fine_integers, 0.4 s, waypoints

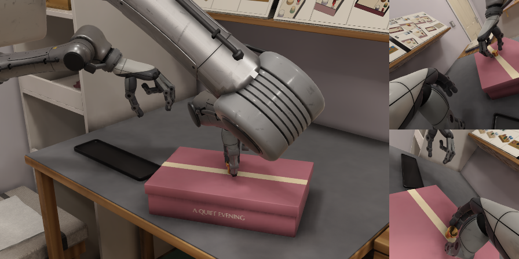R 465 -226 99, 2 3 -100, 75 66 3, 37, tips 14 25 134, 26 78 135, 7 77 135, -11 45 67. L 502 70 154, 17 -18 -97, -69 68 -25, 59, tips 12 -14 134, 25 -88 136, 7 -88 135, -11 -44 71. Base. Camera -328 -889 595, 66 65 -37, 69 -72 -3
46501,-22627,9897,12922,28548,507,3666,1434,2464,13371,2593,7802,13533,689,7698,13492,-1077,4492,6724,50182,6974,15351,-11607,27982,-3501,5857,1247,-1355,13439,2547,-8819,13566,718,-8847,13520,-1083,-4378,7101,0,0,0

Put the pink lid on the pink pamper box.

46308,-23893,14377,13072,28514,388,4046,1336,2076,13375,2593,8117,13529,694,8086,13491,-1077,4392,7124,50194,7044,15347,-11608,27981,-3507,5869,1193,-1348,13433,2546,-8829,13567,717,-8849,13519,-1081,-4377,7108,-30,-2,-6
